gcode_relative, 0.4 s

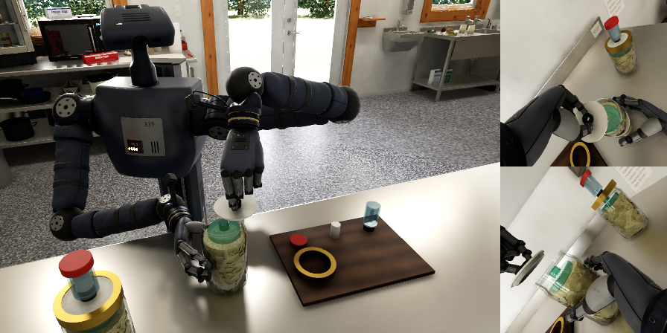R 429 281 89, 26 97 0, 97 -26 0, 96, tips 15 -12 123, 21 106 124, 4 106 125, -12 107 122, -28 103 103. L 427 320 213, 0 0 -100, -100 -5 0, 9, tips 15 -28 124, 15 -60 125, 7 -44 63, -10 -42 56, -22 -41 51. Camera 937 420 568, -87 -12 -48, -13 99 -2

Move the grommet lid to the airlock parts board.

T1 G91 G1 X0.1 Y0.0 Z0.0
T2 G91 G1 X-20.1 Y88.1 Z-12.7 A0.0 B0.0 C0.0 S0.0
T2 M100 (middle) 0.1 -1.1 -0.3
T2 M100 (ring) 0.4 -1.7 -0.5
